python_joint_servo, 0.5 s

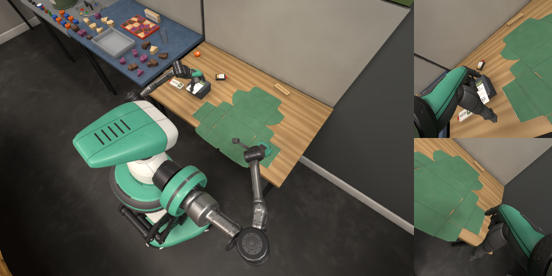R joints 28 107 -17 134 -104 53 -131, 438 -312 161, 0 0 -100, 100 0 0, 72, tips 15 -12 123, 15 106 124, 6 44 75, -10 41 66, -21 39 60. L joints 65 40 -34 108 43 -99 38, 569 195 197, 0 0 -100, -100 0 0, 72, tips 15 12 123, 15 -106 124, 6 -44 74, -10 -40 66, -21 -39 59. Torso joints 206. Base. Camera -27 -431 1124, 35 34 -88, 65 -76 -4
right.servo_j([0.496, 1.872, -0.296, 2.347, -1.817, 0.925, -2.279])
right.gripper.move(0.072)
right.move_thumb(0.015, -0.012, 0.123)
right.move_index(0.015, 0.106, 0.124)
right.move_middle(0.006, 0.044, 0.075)
right.move_ring(-0.010, 0.041, 0.066)
right.move_little(-0.021, 0.039, 0.060)
left.servo_j([1.129, 0.694, -0.587, 1.890, 0.754, -1.724, 0.658])
left.gripper.move(0.072)
left.move_thumb(0.015, 0.012, 0.123)
left.move_index(0.015, -0.106, 0.124)
left.move_middle(0.006, -0.044, 0.074)
left.move_ring(-0.010, -0.040, 0.066)
left.move_little(-0.021, -0.039, 0.059)
torso.move(0.206)
base.move(0.000, 0.000, 0.000)

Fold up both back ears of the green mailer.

right.servo_j([0.487, 1.865, -0.280, 2.350, -1.823, 0.939, -2.272])
right.move_index(0.016, 0.106, 0.124)
right.move_middle(0.006, 0.043, 0.075)
right.move_little(-0.021, 0.039, 0.059)
left.servo_j([1.123, 0.700, -0.581, 1.891, 0.759, -1.720, 0.656])
left.move_index(0.016, -0.106, 0.124)
base.move(0.013, -0.087, -0.005)
